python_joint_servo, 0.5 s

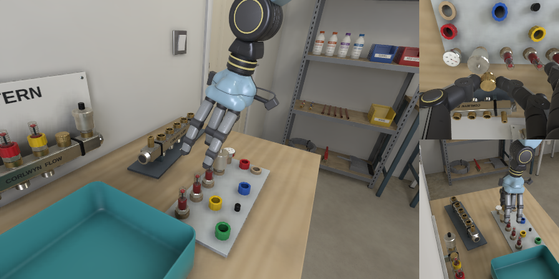R joints 14 31 11 122 -11 16 -92, 652 -44 126, 20 2 -98, -12 99 0, 22, tips 0 -25 175, 30 97 175, 0 20 177, -30 95 176. Torso joints 622. Camera 383 385 378, 50 -74 -45, -80 -59 7
arm.servo_j([0.251, 0.544, 0.185, 2.138, -0.198, 0.272, -1.603])
arm.gripper.move(0.022)
arm.move_thumb(0.000, -0.025, 0.175)
arm.move_index(0.030, 0.097, 0.175)
arm.move_middle(0.000, 0.020, 0.177)
arm.move_ring(-0.030, 0.095, 0.176)
torso.move(0.622)

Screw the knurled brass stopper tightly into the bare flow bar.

arm.servo_j([0.243, 0.649, 0.123, 1.844, -0.145, 0.443, -1.498])
arm.gripper.move(0.007)
arm.move_thumb(0.000, -0.012, 0.171)
arm.move_index(0.030, 0.095, 0.176)
arm.move_middle(0.000, 0.000, 0.169)
arm.move_ring(-0.030, 0.094, 0.176)
torso.move(0.623)
